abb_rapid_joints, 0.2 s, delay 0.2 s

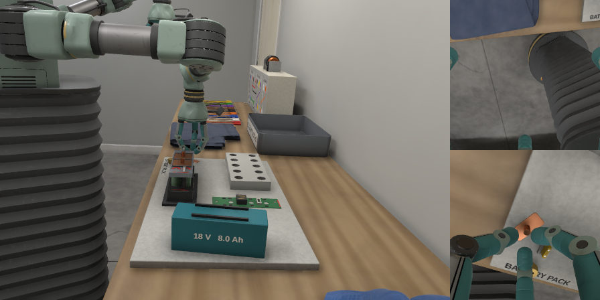R joints 92 33 -106 109 -120 89 -8, 460 -137 55, -1 0 -100, -53 -85 0, 16, tips 0 -17 147, 14 8 146, -14 8 147. L joints 115 28 -87 102 -108 124 -57, 440 104 331, 0 0 -100, 0 -100 0, 142, tips 0 82 147, 71 -41 147, -71 -41 147. Torso joints 393. Base. Camera 60 -1074 379, 46 83 -30, 88 -47 6
T_ROB_R: MoveAbsJ [91.6,32.7,-106.4,108.5,-120.0,89.2,-8.0], vmax, fine, tool0;
T_ROB_R: g_MoveTo 16.4;
T_ROB_R: Set_thumb [0.0,-16.6,146.6];
T_ROB_R: Set_index [13.9,8.0,146.2];
T_ROB_R: Set_middle [-13.9,7.8,146.9];
T_ROB_L: MoveAbsJ [114.8,28.1,-86.6,101.9,-108.5,123.9,-56.6], vmax, fine, tool0;
T_ROB_L: g_MoveTo 142.1;
T_ROB_L: Set_thumb [0.0,82.0,146.6];
T_ROB_L: Set_index [71.1,-41.0,146.5];
T_ROB_L: Set_middle [-71.1,-41.0,146.5];
Set_torso [392.8];
Set_base [0.0,0.0,0.0];

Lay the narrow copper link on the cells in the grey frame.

T_ROB_R: MoveAbsJ [91.1,32.8,-106.6,108.2,-120.3,88.8,-8.1], vmax, fine, tool0;
T_ROB_R: g_MoveTo 16.1;
T_ROB_R: Set_index [14.0,8.1,146.2];
T_ROB_R: Set_middle [-13.3,7.7,146.8];
Set_base [0.1,0.1,0.0];
